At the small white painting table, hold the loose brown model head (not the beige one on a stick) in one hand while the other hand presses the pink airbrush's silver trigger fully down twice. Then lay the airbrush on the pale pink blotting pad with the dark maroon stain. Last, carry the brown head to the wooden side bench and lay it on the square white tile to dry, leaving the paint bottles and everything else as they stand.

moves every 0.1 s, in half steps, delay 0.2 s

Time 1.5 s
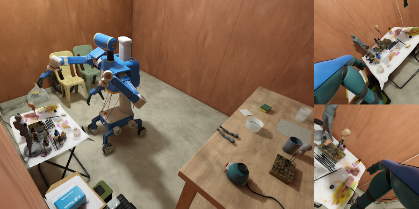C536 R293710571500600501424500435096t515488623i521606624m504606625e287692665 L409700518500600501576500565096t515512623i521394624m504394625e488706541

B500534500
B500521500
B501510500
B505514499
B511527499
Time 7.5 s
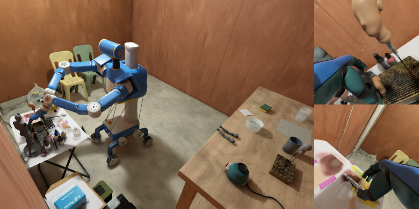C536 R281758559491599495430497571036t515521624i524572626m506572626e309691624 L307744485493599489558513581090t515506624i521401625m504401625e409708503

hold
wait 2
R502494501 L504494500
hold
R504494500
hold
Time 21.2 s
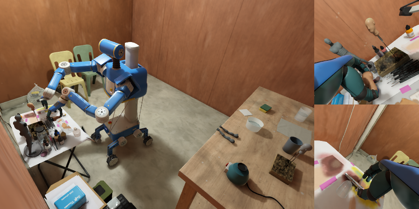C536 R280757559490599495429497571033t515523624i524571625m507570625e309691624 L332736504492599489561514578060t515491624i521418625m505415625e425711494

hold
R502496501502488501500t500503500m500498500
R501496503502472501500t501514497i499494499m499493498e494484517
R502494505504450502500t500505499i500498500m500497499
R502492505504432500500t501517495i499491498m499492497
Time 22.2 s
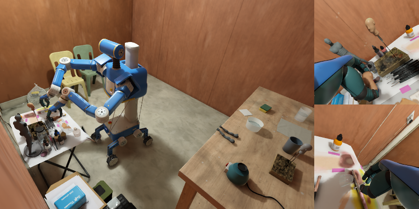C536 R281757560493600495402494517013t516536622i524565624m506563624e306685639 L332736504492599489561514578060t516491624i521418625m504415625e425711494

R504496506504402500500
R503498508504402500500e508478563
R503498508504404500500
R502496505503418499500e507470523 L502496501
R501496503501432498500
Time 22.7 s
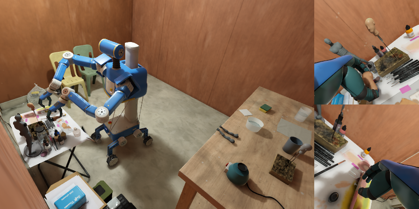C536 R281756561496600496417495445026t515527624i524567625m506568625e307680658 L332736504492599489561514578060t516491624i521418625m504415625e425711494

R501498503500440500500
R501500503502444501500
R501500503501444503500
R504500502500444500500e496558509
R505500504500440500500e495580506
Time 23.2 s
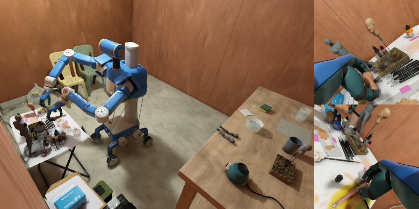C536 R282757563499600497470497405026t515527624i524568625m506568625e308676661 L332736504492599489561514578060t516491624i521418625m504415625e425711494

R504502506500426500500
R504502506500412500500
R505502503500412500500
R505500503500420500500
R505500503499440502500
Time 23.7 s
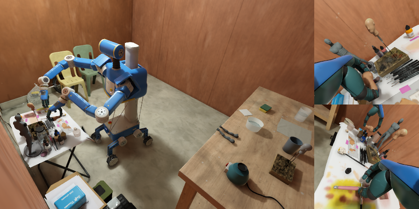C536 R282757564501600497527497404026t515527624i524568625m506568625e306691660 L332736504492599489561514578060t516491624i521418625m504416625e425711494

R505498504500460500500
R504498502500480500500
R502496501
hold
hold
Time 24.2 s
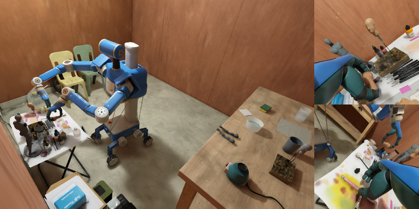C536 R282758565503600497567496426026t515527624i524568625m506568625e306697649 L332736504492599489561514578060t516491624i521418625m504415625e425711494

R502500501
R502510501501500503500
R502524501
R501534503
R501534503
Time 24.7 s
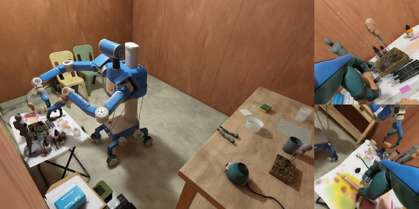C536 R282760565502600497567497426026t515527624i524568625m506568625e306698649 L332736504492599489561514578060t516491624i521418625m504415625e425711494

R502528501e502510490
R503520499
R503508499
R502504501502500501500
R502498501
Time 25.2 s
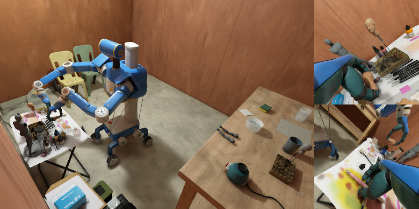C536 R282767565502600497567497426026t515527624i524568625m506568625e307701648 L332736504492599489561514578060t516491624i521418625m504415625e425711494

Rt500506500i500496500m500495500
hold
Ri500496500m500495500
Rt500505500i500496500m500495500
Rt500505500i500496500m500495500
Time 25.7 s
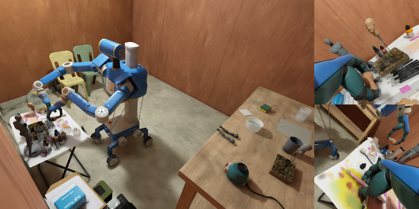C536 R282767565501600498567498426018t515531625i524564625m506563625e307701647 L332736504492599489561514578060t516491624i521418625m504415625e425711494

Rt500505500i500496500m500495500
Rt500506500i500495500m500495500
Rt500501499i500495500m500500499
Ri500495500m500501499
Rt501509497i500498499m500496498 Lt500483499
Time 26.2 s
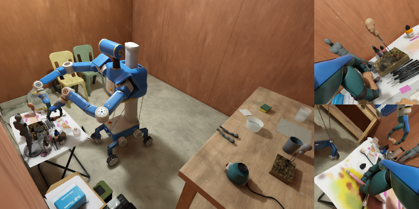C536 R282767565501600498567498426009t515535625i524558625m506558626e307701647 L332736504492599489561514578060t516491624i521418625m504415625e425711494

Rt502519494i499494497m500491497
Rt503528489i498490495m499487495
R502494501t503528488i497488495m499487494
R502480501t503527489
R502462501
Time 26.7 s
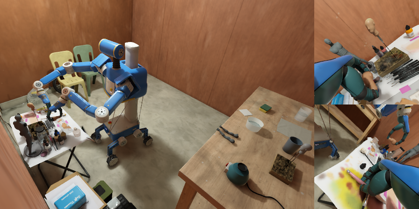C536 R282767565502600498567497426006t515537624i524557625m506557625e307701647 L332736504492599489561514578060t515491624i521418625m504415625e425711494

R503452499
R503454499
R503468499
hold
R502494501
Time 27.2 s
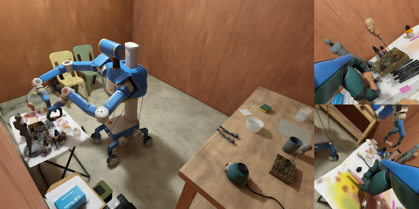C536 R282760565502600498567498426006t515537624i523558625m506557625e306698649 L332736504492599489561514578060t515491624i521418625m504415625e425711494

hold
hold
R500496496500506500500
R498496490500514500500t502526489m499486493
R495496482499522502500
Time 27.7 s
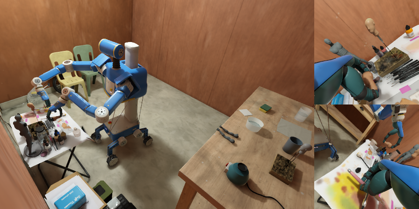C536 R282759565502600498567497426006t515537624i523558625m506558625e306697649 L332736504492599489561514578060t515491624i521418625m504415625e425711494

R493494477497530501500
R491494472498536499500
R489494471500538500500e499490497
R490494469499538502500e498486495
R489494468499538502500e500486496
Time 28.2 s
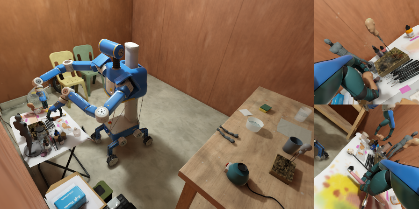C536 R280759560502600497548497412006t515537624i523558625m504557625e306697650 L332736504492599489561514578060t515491624i521418625m504415625e425711494

R489494468497538501500
R490496469498538499500
R490496469500540500500
R490496469499540502500
R490494469499538502500
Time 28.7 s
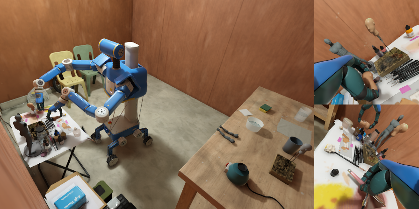C536 R277759552501600497517497402006t515537624i523558625m504557625e306694649 L332736504492599489561514578060t515491624i521418625m504415625e425711494

R490494469499538502500
R489494468500540500500e499470469
R490494469500540500500
R489494468500540500500t501525489m501486492
R490496469500538500500
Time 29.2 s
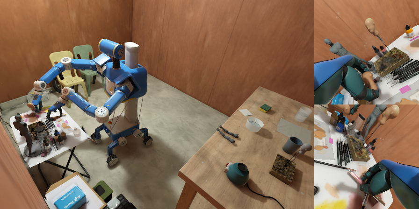C536 R274759544499600497484497401006t515537624i523558625m504557625e306689644 L332736504492599489561514578060t515491624i521418625m504415625e425711494

R489496468499538502500
R490496469499540502500
R490494469497540501500
R489494471498540499500e510488450
R489498471500538500500e513494449
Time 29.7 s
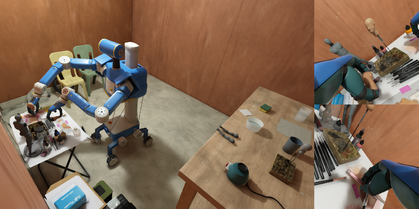C536 R270758536498600497453497412006t515537624i523557625m507558625e307683634 L332736504492599489561514578060t515491624i521418625m504415625e425711494

R491504472500534500500e513504449
R494518480499524502500e511514459
R496528489499516502500
R499530497
R502528501
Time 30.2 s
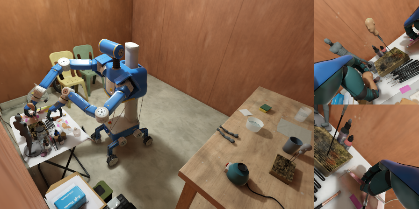C536 R268761530497600497431496428006t515537624i523557625m507558625e310682624 L332736504492599489561514578060t515491624i521418625m504415625e425711494

R504516502
Rt502525490m498485492
hold
hold
Rt502524490
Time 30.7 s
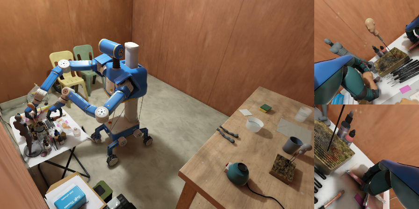C536 R268766529497600497429496429006t515537624i523557625m506558625e310685621 L332736504492599489561514578060t515491624i521418625m504415625e425711494

Rt501512496i499495498m500493497
Rt500499500i500501500m501500500
Rt500498500i500502500m500502500
Rt500496500i500504500m500504500
Rt500489499i500511500m499511499
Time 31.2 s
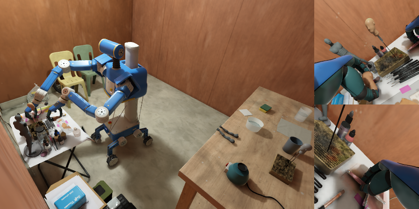C536 R268766529497600497429496429009t515535625i523558625m507558626e310685621 L332736504492599489561514578060t515491624i521418625m504415625e425711494

Ri500509500
Rt500493500m500506500
Rt500498500
R502486501i501500500 L504492500
R502470501m500499500 L509486500
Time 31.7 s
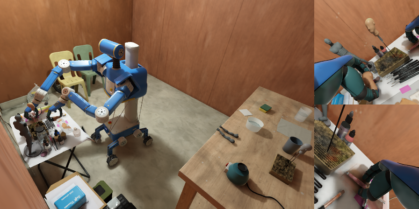C536 R268766529497600497429496429029t514525624i523568625m506569625e310685621 L332736504492599489561514578060t515491624i521418625m504415625e425711494

R503442504 L516474499501502503500
R506418510 L521464497
R514402522e496442538 L527452495500502500500
R525402541e496432551 L534440494500502500500
R535408556501500498500e497432567 L538434494500504500500
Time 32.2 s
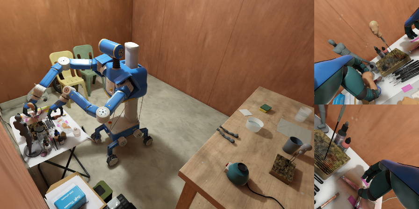C536 R268754530497600497429496429029t515525624i524568625m506568625e310680624 L335732504491599489561514578060t515491624i521418625m504415625e427709493

R540412565t501499500i500502500m500502500e500438575 L539434492500504500500
R544414567t501487500i500514500m500514500 L537434491500504500500
R545418568500500500500t500480500i500521500m500521500 L537434493500504500500
R546418566 L539434492500504500500
R548418567497498501500t500490500 L539434492
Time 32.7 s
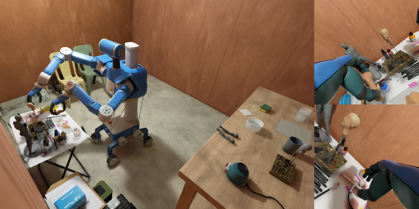C536 R277733544497600497429496429043t515518624i524576625m506576625e309664641 L344716501490599490564514576060t515491624i521418625m504415625e433703489

R551418566497496501500 L539434492500504500500e531452486
R553418567496496503500e526466581 L539432492e535436486
R555418566496496503500e530468578 L539432492500504500500e536440488
R558418565496496505500 L538432494500504500500
R560422566496496505500 L539434492500504500500e537444496
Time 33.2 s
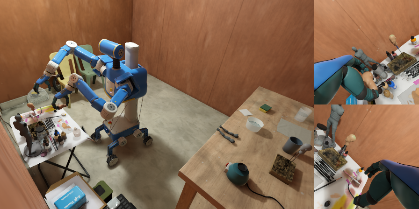C536 R289713560495600494431492428070t515504624i524589625m506589625e314655662 L353701499490599490566514574060t515491624i521418625m504415625e440693486

R558422565496496505500 L539434492500504500500e537446497
R557422562496496503500 L539434492e540446499
R557420562496496503500 L538436494500504500500e537452502
R555424561496496503500 L535442492e534458503
R554426559496496505500 L529450494e523472502
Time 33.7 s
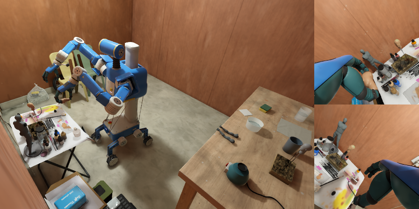C536 R303694576491599489434486426070t515504624i524589625m506589625e322651682 L362685497490599490568514572060t515491624i521418625m504415625e449680485

R545440550496496503500 L522462495500502500500
R532456535 L515472496
R517474519500498500500 L508484497
hold
hold
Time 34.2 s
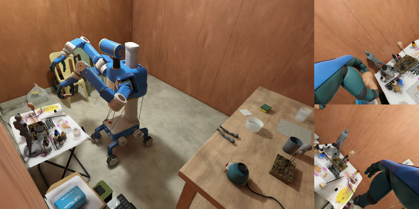C536 R313680588489598486436482425070t515504624i524589625m506589625e330652695 L368675496489599490570514570060t515491624i521418625m504415625e455673485

R502498501 L502498501
B499502504
B496507514
B492514529
B488521543
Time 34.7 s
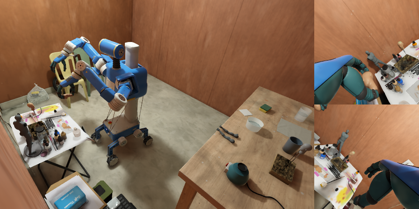C536 R314680587489598486437483424070t515504624i524589625m506589625e331653695 L369675496490599490569514571060t515491624i521418625m504415625e456672485

B484527556
B481531565
B479535573
B478536576
B477537579
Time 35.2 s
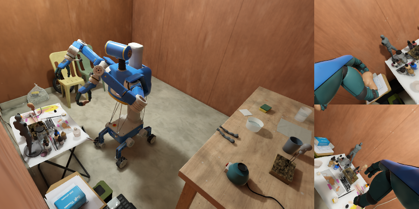C536 R336680561492598485452483414070t515504624i524589625m506589625e332652673 L407675480492599489555514582060t515491624i521418625m504415625e490672486

B477535578
B479533573
B482530564
B485525553
B489519541
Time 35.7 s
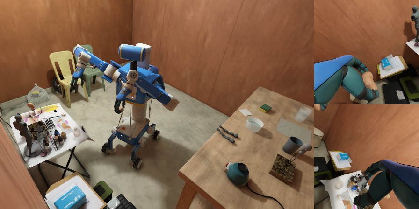C536 R377679530496598483477483404070t515504624i524589625m506589625e343653638 L467675472494599487531514594060t515491624i521418625m504415625e544672499

B493512526
B497506513
B499505510
B501510519
B501519533
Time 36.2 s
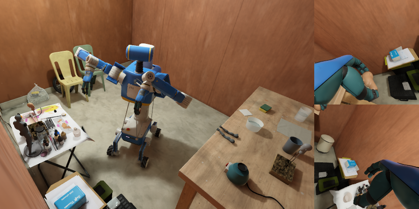C536 R395679522498598483487483402070t515504624i524589625m506589625e351653622 L490675473496599486521514597060t515491624i521418625m504415625e569672511

R512494499 B502528547
B501534559
B501539569
B501541575
B501543578
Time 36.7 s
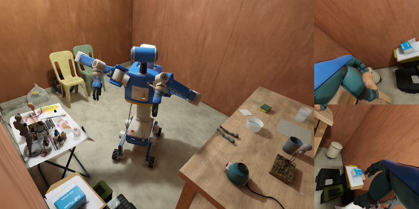C536 R421680505501598483502483402070t515504624i524589625m506589625e362652601 L523675472499599486506514599060t515491624i521418625m504415625e592672520

B500543579
B500541576
B501538570
B501533561
B501527550
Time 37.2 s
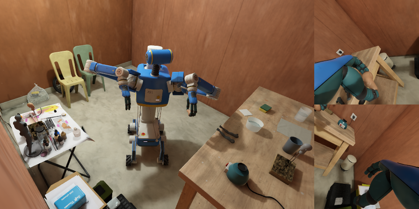C536 R475680488505598484529483406070t515504624i524589625m506589625e391653564 L582675483502599486479514597060t515491624i521418625m504415625e635672547

B500520537
B501512522
B501505510
B504505511
B507510523
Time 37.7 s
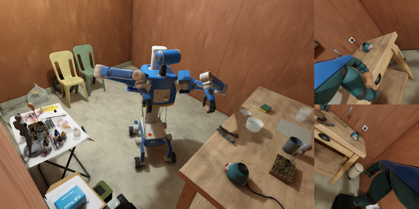C536 R504679485507598484542483411070t515504624i524589625m506589625e412653547 L610675495504599486466514593060t515491624i521418625m504415625e656672569

B512517538
B516524551
B520530562
B523533571
B523534576
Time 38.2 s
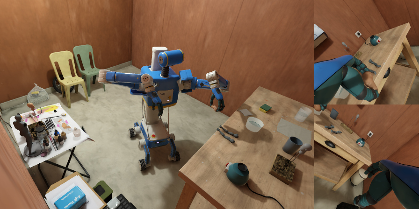C536 R521680480510598485550482415070t515504624i524589625m506589625e427653533 L626675500506599487457514589060t515491624i521418625m504415625e666672579

B524535580
B523535578
B522533574
B520531568
B518526558
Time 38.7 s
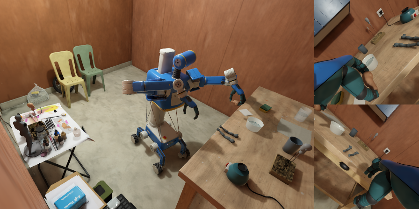C536 R583680479513598489573483433070t515504624i524589625m506589625e472652504 L678675529509599489433514573060t515491624i521418625m504415625e691672612

B515521547
B511515534
B506508519
hold
hold
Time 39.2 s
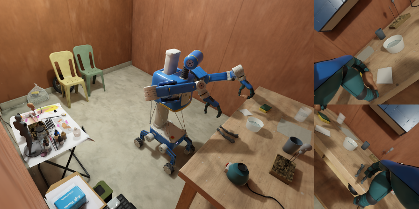C536 R619680487514599491583483447070t515504624i524589625m506589625e508653491 L704675553510599490421514560060t515491624i521418625m504415625e702672639

hold
hold
hold
hold
hold
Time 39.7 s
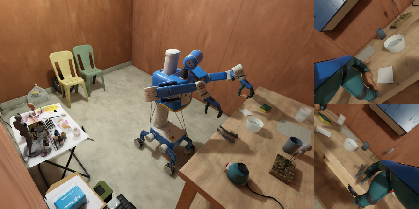C536 R619680487515598491583483447070t515504624i524589625m506589625e510653490 L703675553511599491421514560060t515491624i521418625m504415625e702672641

hold
L504502486
L514508469
L526518446
L533526429
